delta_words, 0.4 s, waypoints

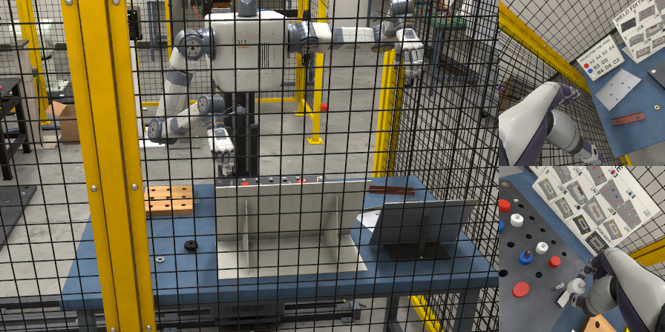R -79 772 1660, 0 100 0, 36 0 -93, 12, tips 17 27 124, 18 63 126, 6 45 63, -10 43 56, -22 42 51. L 527 483 1838, 0 100 0, -16 0 99, 96, tips 15 12 123, 21 -106 124, 4 -106 125, -13 -107 122, -28 -104 102. Base. Camera 910, 0 42 91, 100 0 0

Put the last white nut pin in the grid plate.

R right 136 down 3 away 53 ccw 8 close 12t502522493i501478492m500500500r500500500l500500500 L right 0 tipaway 0 B500500500
